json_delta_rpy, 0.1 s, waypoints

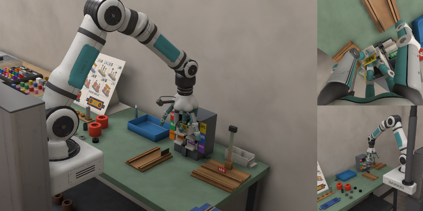R 583 -91 163, 6 0 -100, 100 1 6, 5, tips 0 -13 146, 89 -29 145, 5 7 146, -6 7 147, -96 -31 142. Base. Camera -561 -976 852, 69 62 -38, 68 -73 4

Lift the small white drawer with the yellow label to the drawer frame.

{"arm": {"position": {"x": -0.4, "y": 0.4, "z": 0.4}, "rotation": {"roll": -0.1, "pitch": 0.0, "yaw": 0.1}, "grip": 0.00, "thumb": {"thumb_x": 0.0, "thumb_y": -0.6, "thumb_z": -0.3}, "index": {"index_x": -0.1, "index_y": 0.1, "index_z": 0.1}, "middle": {"middle_x": -0.2, "middle_y": 0.6, "middle_z": -0.1}, "ring": {"ring_x": 0.3, "ring_y": 0.7, "ring_z": -0.2}, "little": {"little_x": 0.1, "little_y": 0.1, "little_z": 0.1}}, "base": {"forward": 0.1, "left": 0.3, "turn_left": 0.0}}
